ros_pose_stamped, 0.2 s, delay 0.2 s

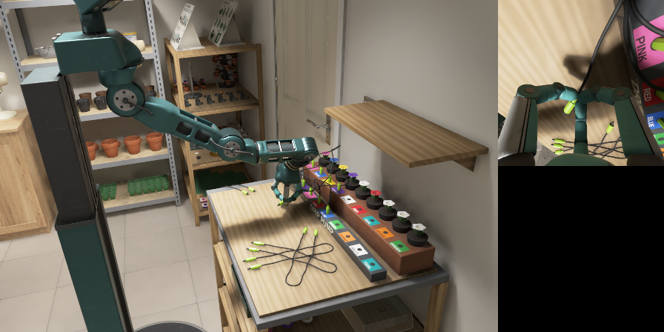R 567 15 47, -7 -1 -100, 55 -83 -3, 3, tips 0 -15 136, 3 2 137, -10 6 135. Base. Camera 115 -1185 808, 23 87 -43, 96 -28 -5
pose: {position: {x: 0.5671, y: 0.0153, z: 0.0468}, orientation: {x: -0.957, y: -0.288, z: 0.035, w: 0.006}}
gripper: {position: 0.0033}
thumb: {thumb_x: 0.0000, thumb_y: -0.0147, thumb_z: 0.1363}
index: {index_x: 0.0033, index_y: 0.0019, index_z: 0.1365}
middle: {middle_x: -0.0098, middle_y: 0.0057, middle_z: 0.1347}
base: {forward: 0.0000, left: 0.0000, turn_left: 0.000}

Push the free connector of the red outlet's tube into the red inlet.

pose: {position: {x: 0.6121, y: 0.0023, z: 0.1040}, orientation: {x: -0.985, y: -0.154, z: -0.077, w: -0.012}}
gripper: {position: 0.0000}
thumb: {thumb_x: 0.0000, thumb_y: -0.0114, thumb_z: 0.1348}
index: {index_x: -0.0008, index_y: -0.0002, index_z: 0.1331}
middle: {middle_x: -0.0084, middle_y: 0.0055, middle_z: 0.1340}
